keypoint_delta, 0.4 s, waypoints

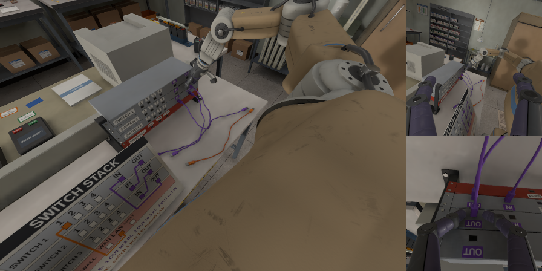R -57 443 602, -39 87 30, -61 0 -79, 27, tips 0 -22 145, 0 21 146. L -346 89 -15, 48 7 88, 85 -30 -44, 126, tips 0 75 146, 0 -74 147. Base. Head -50 56. Camera 1415, 0 83 56, 100 0 0

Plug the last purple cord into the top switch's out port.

R525473495524500513505500518t500500501i500500500 L500500500500500499500500499 B501500500
